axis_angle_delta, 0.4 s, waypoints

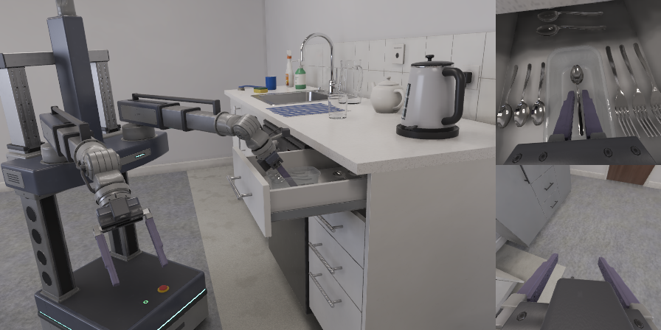R 756 -478 47, 65 -29 -70, -47 -88 -8, 80. L 783 117 20, 41 41 -82, 70 -71 0, 15. Camera 1278 -881 428, -53 80 -29, 84 54 -6

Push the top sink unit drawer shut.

right position: 0.0 0.0 0.0; rotation: 0.44 0.89 -0.08 0.1
left position: 0.2 0.2 0.3; rotation: 0.62 -0.78 0.00 1.3; gripper: 2.0
